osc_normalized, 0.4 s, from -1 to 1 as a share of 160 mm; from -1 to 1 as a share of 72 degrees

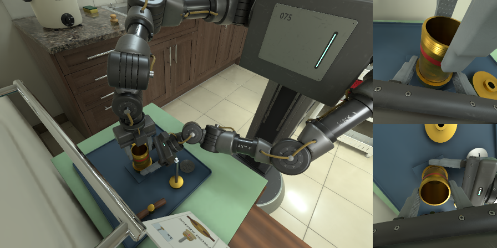R 616 -182 102, 0 1 -100, -99 14 0, 57. L 616 -183 31, 83 -33 -46, -37 -93 0, 67. Base. Camera 767 173 590, -51 -50 -70, -73 68 4

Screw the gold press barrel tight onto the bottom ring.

[0.001, 0.002, -0.003, -0.001, 0.000, -0.652, 0.17, 0.000, 0.000, 0.000, 0.000, 0.000, 0.000, 0.00, 0.000, 0.000, 0.000]
